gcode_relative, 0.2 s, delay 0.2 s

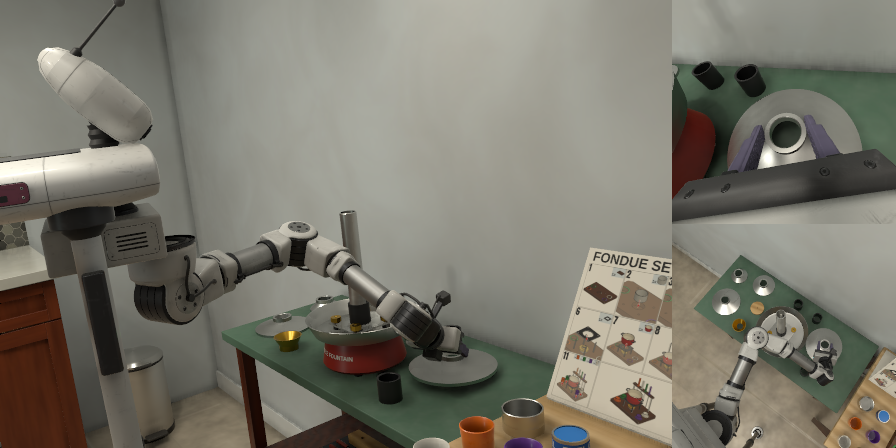R 827 -36 58, 64 49 -59, 60 -80 0, 55. Base. Camera 124 -1309 652, 34 92 -19, 93 -36 -11

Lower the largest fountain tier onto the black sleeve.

G91 G1 X3.1 Y-8.1 Z35.7 A-0.2 B-0.4 C-4.9 S40.2
